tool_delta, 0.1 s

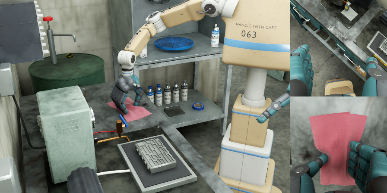R -105 810 1567, 0 100 -1, -85 -1 -52, 60, tips 0 -45 180, 43 41 183, 14 41 183, -14 41 183, -43 41 183. L 480 589 948, -41 82 -40, -87 -21 45, 156, tips 0 97 180, 43 -93 183, 14 -93 183, -14 -93 183, -43 -93 183. Camera 837, -1 44 90, 100 2 0

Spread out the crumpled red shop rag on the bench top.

R500500502500500500468t500526494i500490498m500490498r500490498l500490498 L500500500
